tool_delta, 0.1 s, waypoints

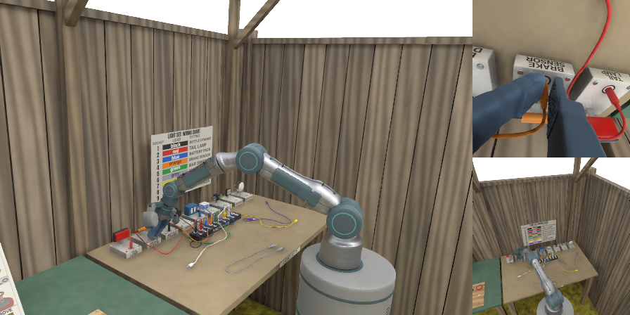R -340 728 1475, -41 91 7, -56 -19 -81, 10. Base. Camera 1619, 1 23 97, 100 -5 0

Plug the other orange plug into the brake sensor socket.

R506497510499500501495 B500500500
